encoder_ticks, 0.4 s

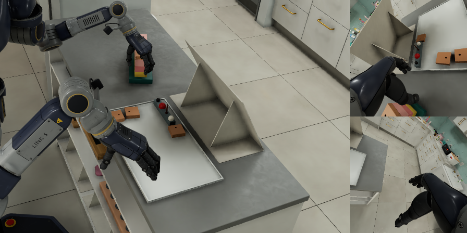R joints 71 90 -47 96 79 -98 20, 468 -363 361, 0 0 -100, 100 0 0, 96, tips 15 -12 123, 21 106 124, 4 106 125, -13 107 122, -28 104 102. L joints 83 57 -61 90 76 -85 -37, 452 414 135, 0 1 -100, -85 52 1, 66, tips 15 -6 124, 24 -87 126, 6 -87 126, -10 -40 66, -22 -39 59. Torso joints 612. Base. Camera 505 -1142 1151, 6 78 -63, 100 0 9
2857,3070,1509,3144,2952,931,2277,96,15,-12,123,21,106,124,4,106,125,-13,107,122,-28,104,102,2991,2692,1354,3076,2914,1081,1624,66,15,-6,124,24,-87,126,6,-87,126,-10,-40,66,-22,-39,59,612,0,0,2048

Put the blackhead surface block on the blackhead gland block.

2857,3071,1509,3144,2952,931,2277,96,15,-12,123,21,106,124,4,106,125,-13,107,122,-28,104,102,2949,2659,1317,3077,2958,1054,1485,66,15,-6,124,24,-87,125,6,-87,126,-10,-40,66,-21,-39,59,612,0,0,2048
